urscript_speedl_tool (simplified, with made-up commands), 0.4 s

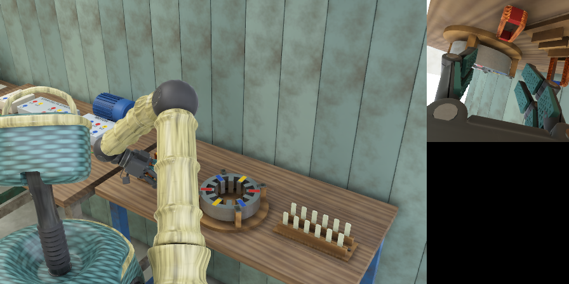R -163 913 1344, 87 50 -2, 2 0 100, 69. Camera 1007, 0 50 87, 100 1 0

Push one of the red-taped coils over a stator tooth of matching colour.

speedl(in_tool([0.000, 0.000, 0.000, 0.00, 0.00, 0.00]), a=5)
rq_move(146)
